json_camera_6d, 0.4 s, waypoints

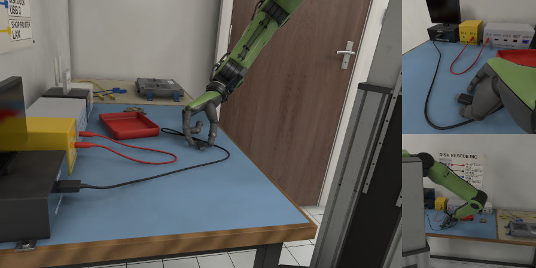R -1 17 723, 7 97 -25, -95 -1 -31, 19, tips 15 23 124, 15 71 126, 7 43 74, -10 41 66. Base. Camera 268, 10 -94 -33
{"arm": {"position": [-0.001, 0.017, 0.723], "rotation": [0.298, -0.261, -0.918, -0.952, -0.013, -0.305], "gripper": 0.019, "thumb": [0.015, 0.023, 0.124], "index": [0.015, 0.071, 0.126], "middle": [0.007, 0.043, 0.074], "ring": [-0.010, 0.041, 0.066]}, "base": [0.000, 0.000, 0.000]}

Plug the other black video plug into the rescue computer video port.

{"arm": {"position": [-0.002, 0.019, 0.724], "rotation": [0.143, -0.278, -0.950, -0.988, 0.024, -0.155], "gripper": 0.019, "thumb": [0.015, 0.023, 0.124], "index": [0.015, 0.071, 0.126], "middle": [0.006, 0.043, 0.073], "ring": [-0.010, 0.041, 0.066]}, "base": [0.000, 0.000, 0.000]}
